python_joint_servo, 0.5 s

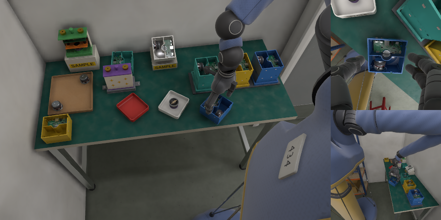R joints 56 94 -107 137 -48 -33 -125, 252 -499 86, 0 0 -100, -42 -91 0, 99, tips 0 -62 177, 15 60 178, -15 60 178. Torso joints 892. Base. Camera 287 126 980, 15 -50 -85, -96 -27 -1
arm.servo_j([0.976, 1.642, -1.868, 2.388, -0.843, -0.580, -2.189])
arm.gripper.move(0.099)
arm.move_thumb(0.000, -0.062, 0.177)
arm.move_index(0.015, 0.060, 0.178)
arm.move_middle(-0.015, 0.060, 0.178)
torso.move(0.892)
base.move(0.000, 0.000, 0.000)

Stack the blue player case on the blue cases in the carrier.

arm.servo_j([0.925, 1.591, -1.904, 2.325, -0.739, -0.605, -2.242])
arm.gripper.move(0.111)
arm.move_thumb(0.000, -0.068, 0.177)
arm.move_index(0.015, 0.067, 0.178)
arm.move_middle(-0.015, 0.066, 0.178)
